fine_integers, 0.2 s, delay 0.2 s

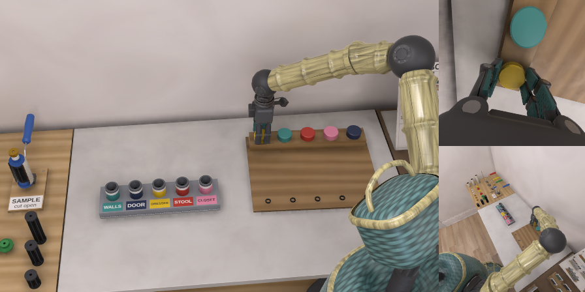R 819 -285 68, 0 0 -100, -84 54 0, 48. Base. Camera -207 633 1551, 54 -39 -75, -59 -81 0
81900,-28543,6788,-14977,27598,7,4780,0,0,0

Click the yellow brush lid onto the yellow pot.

81928,-28611,7340,-14974,27591,-12,3954,13,3,2
